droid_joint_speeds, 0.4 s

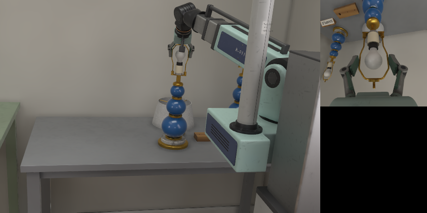R joints -23 104 49 49 -20 -75 34, 676 188 1148, 57 -12 -81, 18 98 -1, 75. Torso joints 706. Base. Camera -983 609 1412, 94 -20 -29, -18 -98 7

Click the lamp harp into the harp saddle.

[0.00, -0.03, -0.001, -0.001, 0.00, 0.02, 0.01, 0.33, 0.000, 0.000, 0.000, 0.000]
